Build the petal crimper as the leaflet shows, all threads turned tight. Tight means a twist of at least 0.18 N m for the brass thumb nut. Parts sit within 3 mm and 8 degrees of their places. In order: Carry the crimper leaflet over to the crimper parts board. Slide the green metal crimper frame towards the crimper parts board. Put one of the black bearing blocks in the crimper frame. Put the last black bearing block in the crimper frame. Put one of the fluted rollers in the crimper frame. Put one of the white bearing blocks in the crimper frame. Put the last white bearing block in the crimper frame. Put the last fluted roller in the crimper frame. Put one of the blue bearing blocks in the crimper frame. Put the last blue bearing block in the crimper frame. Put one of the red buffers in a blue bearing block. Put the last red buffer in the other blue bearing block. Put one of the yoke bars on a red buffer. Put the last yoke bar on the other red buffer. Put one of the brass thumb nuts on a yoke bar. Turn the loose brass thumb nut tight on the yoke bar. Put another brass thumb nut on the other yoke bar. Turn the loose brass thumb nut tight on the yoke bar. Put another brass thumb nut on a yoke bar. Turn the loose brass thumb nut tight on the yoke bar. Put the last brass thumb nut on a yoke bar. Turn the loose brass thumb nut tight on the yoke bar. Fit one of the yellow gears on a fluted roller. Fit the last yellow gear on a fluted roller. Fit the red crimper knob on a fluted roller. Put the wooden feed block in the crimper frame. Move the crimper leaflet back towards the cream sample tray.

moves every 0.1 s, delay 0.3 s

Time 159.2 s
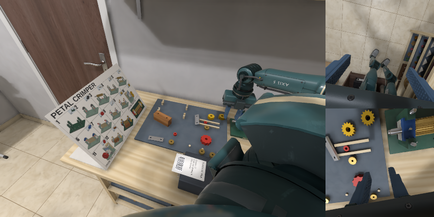C541 R572618366500600500597500477035e610544302 L383575234500600500531500595110e384535161 E458541

R441518500500498500500
R441518500500498500500
R442518499500498501500
R445517499500498501500
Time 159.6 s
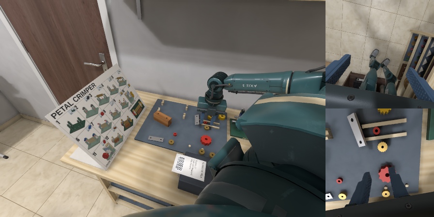C541 R547626365500600499598500480035e601543317 L383575234500600500531500595110e384535161 E458541

R451517499
R466517499
R483517500
R495511500
